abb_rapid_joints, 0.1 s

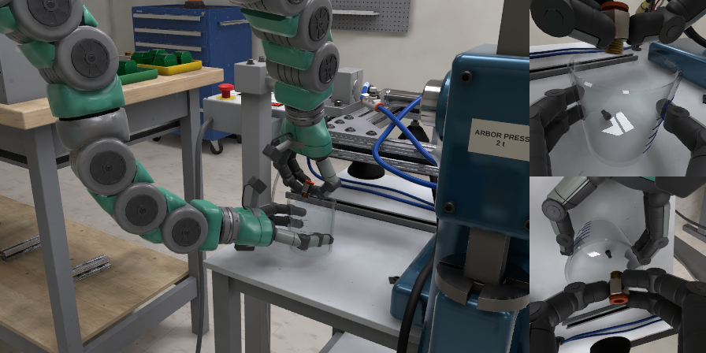R joints -16 20 4 13 4 17 -83, 825 -29 106, 26 16 -95, -2 99 16, 11, tips 0 -16 130, 12 11 130, -12 13 131. L joints -26 23 12 27 -12 -24 82, 823 -36 41, 93 -30 -23, -31 -95 0, 74, tips 0 49 145, 12 -42 147, -12 -42 147. Camera 191 -585 445, 65 68 -35, 72 -69 0
T_ROB_R: MoveAbsJ [-15.7,20.4,3.6,12.9,4.0,16.8,-83.0], vmax, fine, tool0;
T_ROB_R: g_MoveTo 10.6;
T_ROB_R: Set_thumb [0.0,-15.9,129.5];
T_ROB_R: Set_index [11.5,11.0,130.2];
T_ROB_R: Set_middle [-11.5,12.7,130.8];
T_ROB_L: MoveAbsJ [-26.1,22.7,11.8,26.6,-12.1,-23.7,82.2], vmax, fine, tool0;
T_ROB_L: g_MoveTo 74.0;
T_ROB_L: Set_thumb [0.0,49.1,145.2];
T_ROB_L: Set_index [11.5,-41.9,146.5];
T_ROB_L: Set_middle [-11.5,-42.0,146.6];

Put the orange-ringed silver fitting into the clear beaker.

T_ROB_R: MoveAbsJ [-15.7,20.9,4.6,12.7,5.4,17.0,-86.6], vmax, fine, tool0;
T_ROB_R: g_MoveTo 0.0;
T_ROB_R: Set_thumb [0.0,-11.7,127.2];
T_ROB_R: Set_index [11.5,9.3,129.7];
T_ROB_R: Set_middle [-11.5,7.8,128.7];
T_ROB_L: g_MoveTo 59.4;
T_ROB_L: Set_thumb [0.0,43.2,145.1];
T_ROB_L: Set_index [11.5,-36.4,146.3];
T_ROB_L: Set_middle [-11.5,-36.4,146.5];
